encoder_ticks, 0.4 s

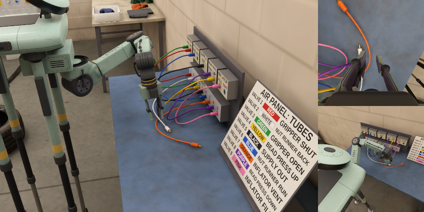R joints -32 106 72 127 -106 -91 -19, 548 -223 92, 12 -8 -99, -97 -21 -10, 28. Torso joints 617. Base. Camera 376 -1401 800, 14 86 -49, 98 -18 -4
1679,3251,2867,3488,843,1016,1832,28,617,0,0,2048

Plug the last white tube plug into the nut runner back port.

1661,3215,2929,3491,910,1038,1840,28,617,0,0,2048
